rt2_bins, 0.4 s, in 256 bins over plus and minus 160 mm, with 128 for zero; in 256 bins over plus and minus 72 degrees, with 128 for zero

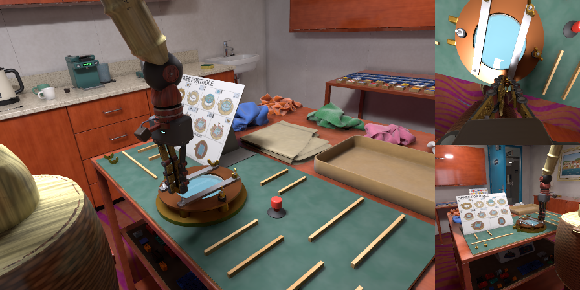R 395 -8 113, 0 1 -100, 31 -95 -1, 14. Base. Camera 109 -586 487, 53 75 -40, 79 -61 -8

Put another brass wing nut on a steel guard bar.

0 129 126 124 129 129 128 255 128 128 128
